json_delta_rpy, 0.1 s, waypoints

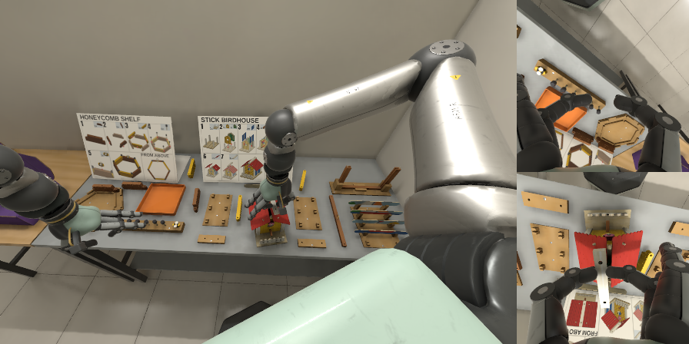R 406 -206 153, 1 -1 -100, 19 98 -1, 10, tips 0 -16 129, 23 83 143, 0 11 130, -23 86 142. L 492 292 163, 0 0 -100, -18 98 0, 28, tips 0 24 129, 23 -103 129, 0 -22 130, -23 -101 131. Base. Camera 128 -30 681, 62 -27 -74, -39 -92 0

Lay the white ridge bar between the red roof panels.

{"right": {"position": {"x": -0.6, "y": 17.7, "z": -15.6}, "rotation": {"roll": 0.5, "pitch": -0.1, "yaw": -3.0}, "grip": 0.00, "thumb": {"thumb_x": 0.0, "thumb_y": 3.7, "thumb_z": -2.0}, "index": {"index_x": 0.0, "index_y": -0.1, "index_z": 0.1}, "middle": {"middle_x": 0.0, "middle_y": -5.1, "middle_z": -2.5}, "ring": {"ring_x": 0.0, "ring_y": 5.3, "ring_z": -3.2}}, "left": {"position": {"x": 0.2, "y": -0.3, "z": 0.1}, "rotation": {"roll": -0.1, "pitch": 0.1, "yaw": 0.3}, "thumb": {"thumb_x": 0.0, "thumb_y": 0.5, "thumb_z": 0.0}, "index": {"index_x": 0.0, "index_y": 0.7, "index_z": 0.6}, "middle": {"middle_x": 0.0, "middle_y": 0.4, "middle_z": 0.0}, "ring": {"ring_x": 0.0, "ring_y": -2.4, "ring_z": -2.4}}, "base": {"forward": 0.1, "left": -0.1, "turn_left": 0.0}}
